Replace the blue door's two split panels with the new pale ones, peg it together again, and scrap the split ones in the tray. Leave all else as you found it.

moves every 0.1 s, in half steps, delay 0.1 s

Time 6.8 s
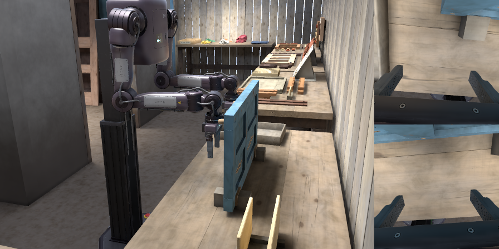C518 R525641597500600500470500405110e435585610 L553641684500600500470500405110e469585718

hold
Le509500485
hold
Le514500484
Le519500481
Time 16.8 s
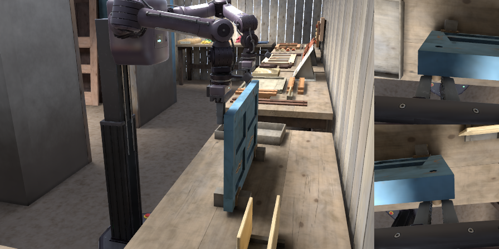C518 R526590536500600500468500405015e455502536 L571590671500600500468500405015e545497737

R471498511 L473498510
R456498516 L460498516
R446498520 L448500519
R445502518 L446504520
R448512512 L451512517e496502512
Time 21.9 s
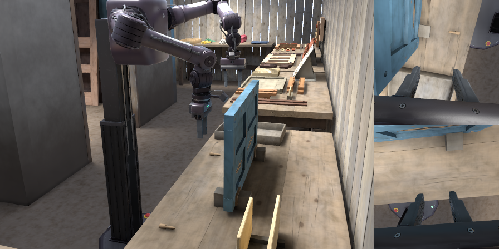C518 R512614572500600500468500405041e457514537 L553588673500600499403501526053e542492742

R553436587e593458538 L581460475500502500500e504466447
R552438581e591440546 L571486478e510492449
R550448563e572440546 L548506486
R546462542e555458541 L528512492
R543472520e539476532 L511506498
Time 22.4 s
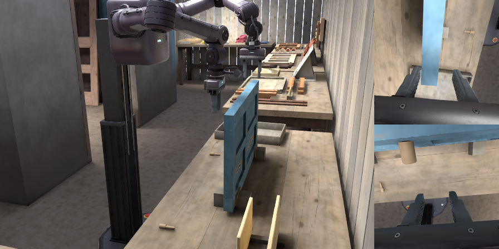C518 R527597595500600500468500405041e480502547 L574577667500600500405500532053e543485730

R545480504e533480529
R548488490e527476528
R550490485e527486528 L497500499
R542492488e519492519
R530494491500500500460e517500515
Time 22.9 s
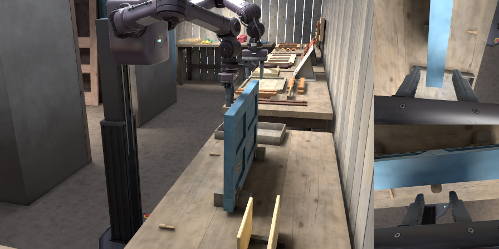C518 R542591597500600500468500405041e488496554 L577578666500600499405500531053e543485729

R513496494e511502510
hold
hold
hold
hold
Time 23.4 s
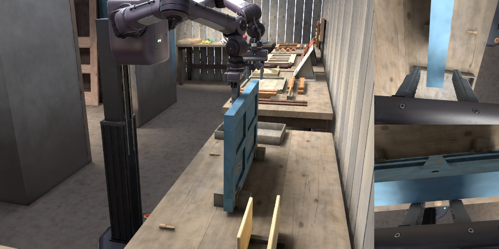C518 R546590596500600500468500405031e490495556 L577579666500600499405500532053e543485729

R500500500
hold
hold
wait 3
L497498499
hold
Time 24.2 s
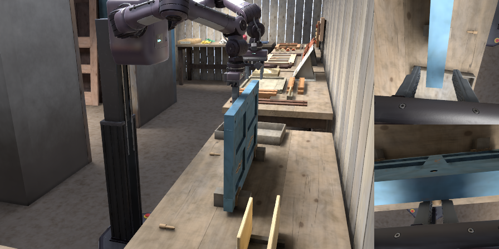C518 R546590596499600500468499405015e490495556 L577578666500600499405500531053e543485729

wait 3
R497500502
R487500506
R473500510
R458498515
R448498519
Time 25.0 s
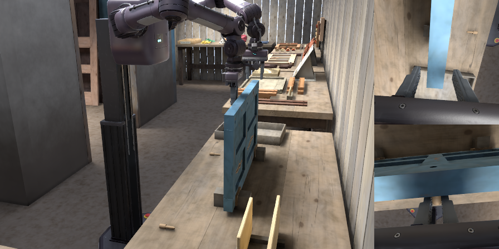C518 R544590596500600500468499405015e488495555 L577579666500600499405500531053e543485729

R446502520
R451512519
R459532521e501512497
R465556527e512522504
R468582535e527544513
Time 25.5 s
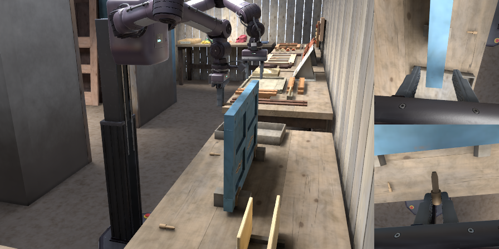C518 R531594602500600500468500405015e485497551 L577578666500600499405501531053e543485729

R469600541e536556522
R470608543e527580521 Le501504494
R469608541e521594522
R469608541e516590525
R467610542e509594530
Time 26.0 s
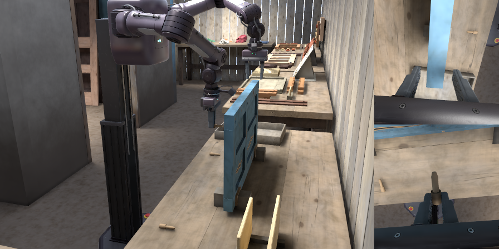C518 R524618611499600500468499405015e492515556 L577579666500600499405500531053e543485729

R467610542e498600530
R469606541e493596533
R473598536e485588533
R479590530e485572533
R486574519e492550531
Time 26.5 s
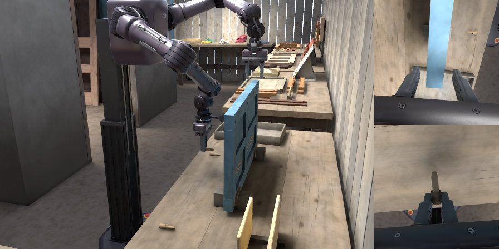C518 R515651623499600499468499405015e492541565 L577578666500600499405500531053e543485729

R490560511e497532525
R494554506e499526524
R495552503
R498542501
R498530501502500499526
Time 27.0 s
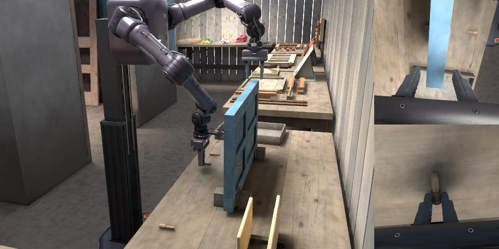C518 R513668626499600500468499405015e490552573 L577578666500600499405500531053e543485729

R497516499
hold
hold
hold
hold
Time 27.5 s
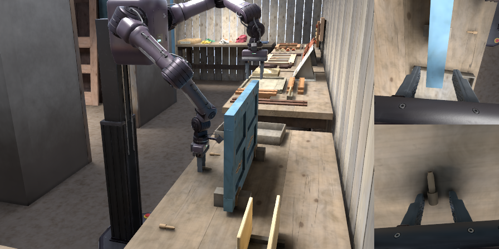C518 R513674626500600500468500405041e489554575 L577578666500600499405500531053e543485729

hold
hold
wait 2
R498500497
hold
hold
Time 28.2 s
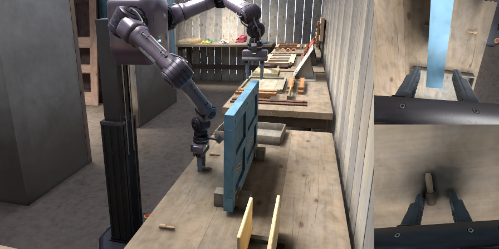C518 R513674626500600500468500405041e489554574 L577578666500600499405500531053e543485729

hold
R498484501
R498468501
R500446496500496500500e508470479
R497428488500492500512e508458469
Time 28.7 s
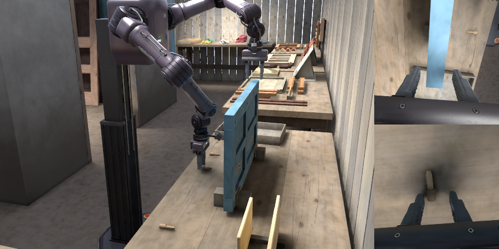C518 R512669626500600500469500405041e489553573 L577578666500600499405500531053e543485729

R497418469500482500500e503444453
R496416448500470500500
R496414427500456500500
R495414413498446501500
R493414407498444501500
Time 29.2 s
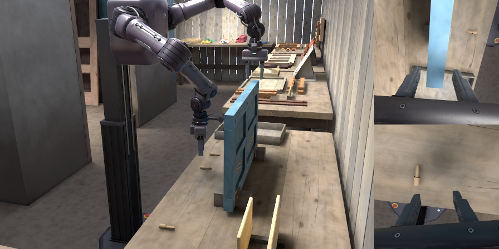C518 R512648615500600500491500400053e488536558 L577578666500600499405500531053e543485729

R492412410500444500500e449414438
R492412410500444500500
R494414409498444501500
R494414409498444501500
R495412411498444501500
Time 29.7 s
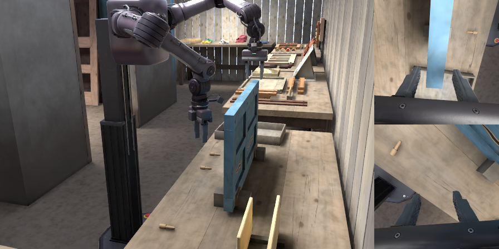C518 R511622587500600500548500412053e471515541 L577578666500600499405500531053e543485729

R494414412499444503500
R495414411501444502500e425462483
R497414409500444500500e435468491
R500414415497446499500
R517416425498456501500
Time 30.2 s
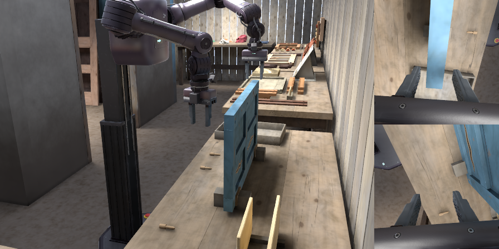C518 R510598562500600500586500449053e448503535 L577578665500600499405500531053e543485729

R537418436498468501500
R563422450498480501500
R580430466e571448519
R579450476498498501500e577448524
R570474479e570468524 L498502504
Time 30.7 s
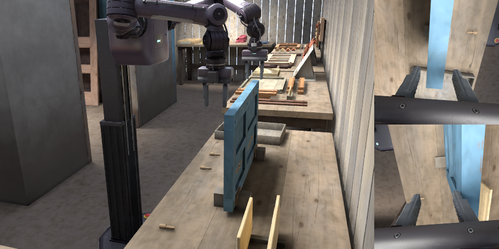C518 R523579548500600500595500468053e452495537 L577578665500600500405500531053e543485729

R553510483 L497512502
R539536487 L496524500
R522552493 L497540499
R506556498 L500550500
R498548501 L498546501
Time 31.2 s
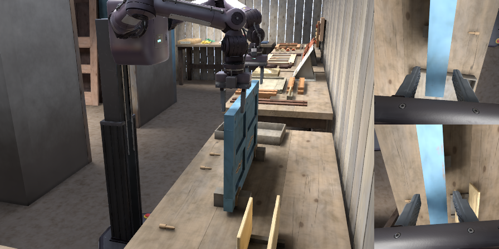C518 R537585543499600500595501469053e466493541 L577586665500600500405500531053e544488728

R497532502499500498460 L498530501500500500460
R495516503499500498460 L498514504500500500460
R496504505500500500460 L498504504500500500460
hold
R499496503500500500460 L498498501500500500461
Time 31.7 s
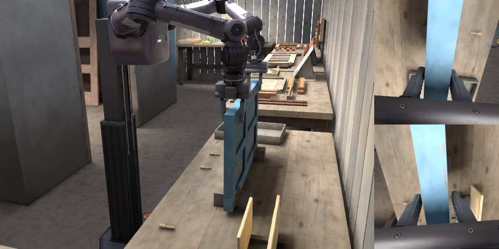C518 R537591543500600500595500469042e467497541 L577592665500600500405500531033e546492727

R498498501500500500465
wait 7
R498496501 L498496504
R498486501 L498486504
R498472504 L498472504
R498456504 L498458504
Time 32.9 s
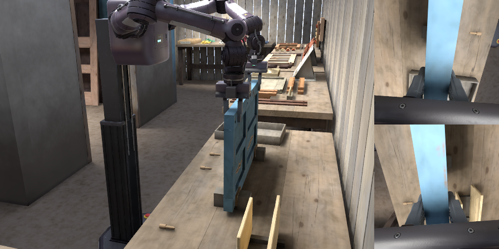C518 R537591543499600500595501469032e467497541 L577591665500600500405500531032e546492726

R497446502 L497452502
R496444505 L496450505e492474495
R494448506 L494452506
R485458510e491482501 L485458510
R467470516e477478498 L467470516
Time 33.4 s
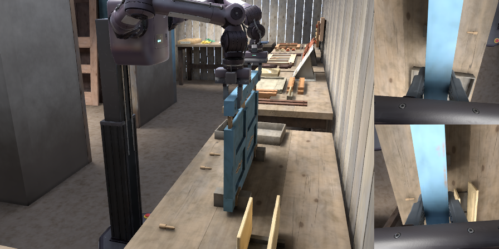C518 R537580543500600499595500469032e464492541 L577580665500600500405500531032e543485729

R443484527e458492489 L443486527
R424496537e442508483 L424498537
R420514539e444520483 L420514539
R428532536e453526485 L428534536
R444564531 L444564531
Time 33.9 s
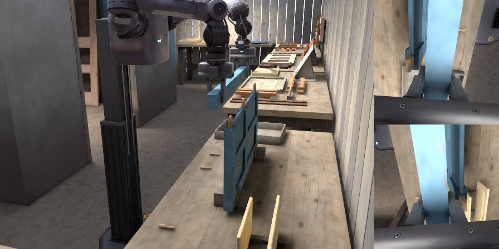C518 R521576550500600499595500469032e450492537 L561577672500600500405500531032e540484740

R461590527 L461590527
R473604522 L475606521
R483606518502500499500 L483608518e516552488
R490608514e519554497 L490608514e516566488
R495608510e525562498 L493608512e515576486
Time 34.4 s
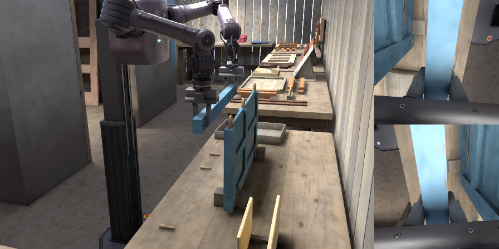C518 R511601557499600499595501469032e448501535 L551602678499600500405499532032e543496742

R499610510 L498610511e512578485
R503610508 L502612511
R503610508e544554513 L502612511e503576482
R503610508e541562516 L502610511e496582483
R502610506e546562523 L501610509e491586482
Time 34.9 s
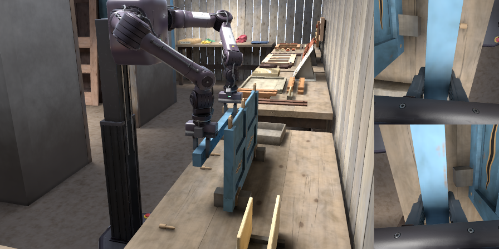C518 R511630559499600499595501469032e458516537 L551630680500600500405499531032e545517738

R502608506e549560528 L501608509e490576473
R502598506e544558531 L501600509e490564466
R502584506e537556531 L503586508
R502564503e527544528 L502564506
R501544502e521534522 L500544504e485542488
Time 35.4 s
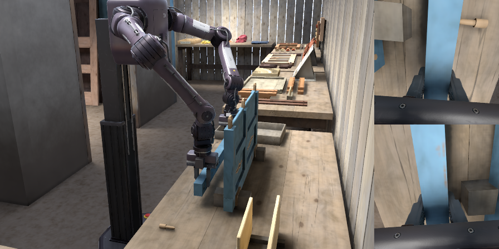C518 R511662561499600499595501469032e469533544 L552662682499600500405500531032e542536732

R500530500 L499530503
R498524501500500500520 L498524504500500500520
R499512498 L501512502
R499502498 L501502502
L501498502
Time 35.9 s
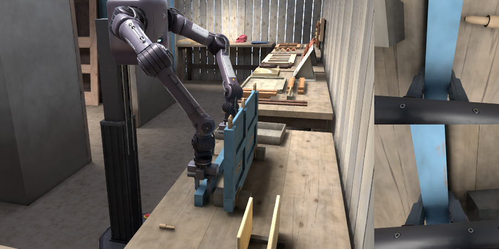C518 R512671561499600500595501469032e472539548 L552672683500600500405500531032e540544729

hold
hold
hold
hold
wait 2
R499498503
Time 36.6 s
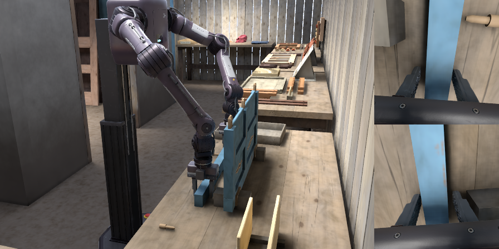C518 R512671561499600500595500469052e472539548 L552672683500600500405500531052e540544729

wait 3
R497484502 L498486501
R497468502 L498468501
R498444501 L497442499
R500424504 L495422496500500500490
R502406511e478446473 L492408484
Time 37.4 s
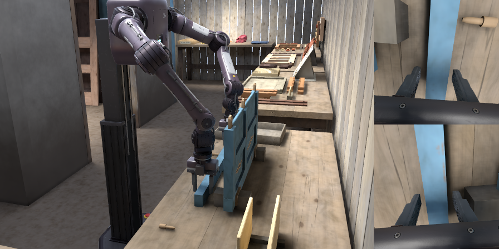C518 R512665561500600500595500469052e469535545 L552665683500600500405500531052e541540733

R505398518e481444477 L488400470
R508392528500500500500e481448481 L483398451
R514386536e487452487 L482396438
R514384541e492456491 L479396433
R514384541e500458496 L478396431
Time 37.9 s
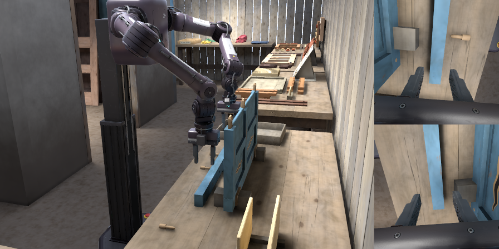C518 R514636567500600500595500469052e463520539 L549637672500600500405500531042e544527734

R512384542e507460500 L478396431
R514384541e508460502 L479396433e514452444
R514386541e515460505 L479396433e513422435
R519386538e523450509 L479396433500500500500e505394426
R531394526e532432517 L488400436e493392429
